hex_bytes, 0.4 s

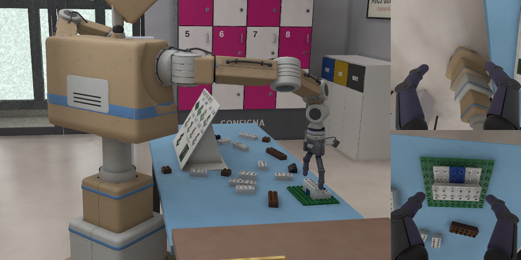R 413 565 1571, 0 100 0, 18 0 -98, 113, tips 0 -65 145, 0 64 146. L -331 427 2070, 0 100 -1, 99 0 -13, 105, tips 0 62 147, 0 -60 147. Base. Camera 629, 0 24 97, 100 -1 0

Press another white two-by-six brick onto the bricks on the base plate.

56C6914C780080080021A800800800800800800B885B7B108018033BB2528008787E48007227E2800800800
